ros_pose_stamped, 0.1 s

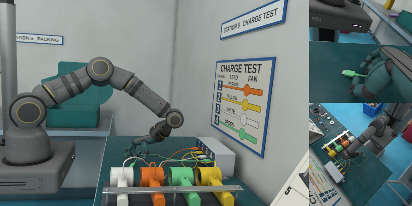R 410 35 18, -27 -31 -91, -75 66 0, 12, tips 14 22 91, 15 57 92, 5 36 62. Base. Camera 345 -799 356, 15 98 -14, 99 -14 5
pose: {position: {x: 0.4099, y: 0.0354, z: 0.0180}, orientation: {x: 0.401, y: -0.892, z: 0.086, w: 0.191}}
gripper: {position: 0.0115}
thumb: {thumb_x: 0.0141, thumb_y: 0.0223, thumb_z: 0.0907}
index: {index_x: 0.0145, index_y: 0.0566, index_z: 0.0917}
middle: {middle_x: 0.0051, middle_y: 0.0363, middle_z: 0.0625}
base: {forward: 0.0000, left: 0.0000, turn_left: 0.000}

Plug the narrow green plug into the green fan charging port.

pose: {position: {x: 0.4078, y: 0.0323, z: 0.0133}, orientation: {x: 0.409, y: -0.892, z: 0.080, w: 0.174}}
thumb: {thumb_x: 0.0141, thumb_y: 0.0222, thumb_z: 0.0907}
index: {index_x: 0.0145, index_y: 0.0567, index_z: 0.0917}
middle: {middle_x: 0.0046, middle_y: 0.0362, middle_z: 0.0621}
